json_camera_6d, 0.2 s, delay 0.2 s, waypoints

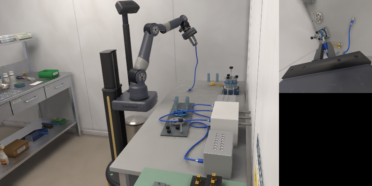R 448 -399 2055, 43 89 -15, -73 44 53, 16. Base. Camera 692, -9 -95 -31
{"arm": {"position": [0.448, -0.399, 2.055], "rotation": [-0.539, 0.117, -0.834, -0.725, 0.440, 0.530], "gripper": 0.016}, "base": [0.000, 0.000, 0.000]}

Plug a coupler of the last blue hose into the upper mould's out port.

{"arm": {"position": [0.427, -0.473, 1.989], "rotation": [-0.638, 0.315, -0.703, -0.538, 0.470, 0.699], "gripper": 0.000}, "base": [0.000, 0.000, 0.000]}
